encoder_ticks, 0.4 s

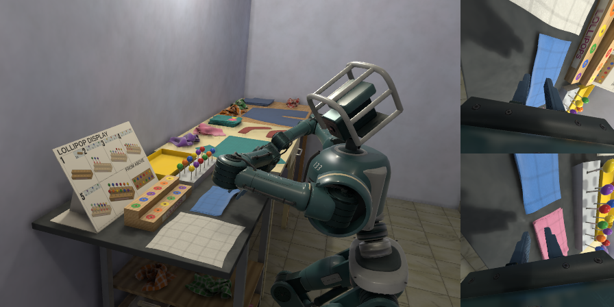R joints 115 70 -111 141 -117 74 -13, 409 -240 71, 58 0 -82, 82 -1 58, 28. L joints 101 9 -94 115 65 -93 17, 410 -39 71, 57 -1 -82, 82 1 57, 28. Torso joints 243. Base. Camera 92 1169 659, 26 -91 -33, -95 -30 7
3360,2840,780,3656,716,2894,1898,28,3197,2145,976,3359,2793,994,2244,28,243,0,0,2048

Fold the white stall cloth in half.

3360,2841,780,3656,716,2893,1897,28,3197,2144,976,3358,2793,994,2244,28,243,0,51,2047
